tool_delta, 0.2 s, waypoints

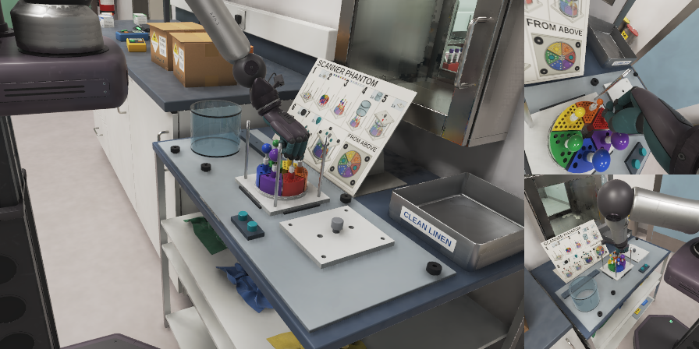R 93 435 942, 0 100 0, 88 0 -47, 0, tips 35 65 102, 20 42 64, 5 40 64, -10 38 59, -22 38 55. Base. Camera 1317, 3 44 90, 100 -6 0

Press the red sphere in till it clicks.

R496498521500500500500t500501499i501501500m500500501r500500500l500499501 B501499500
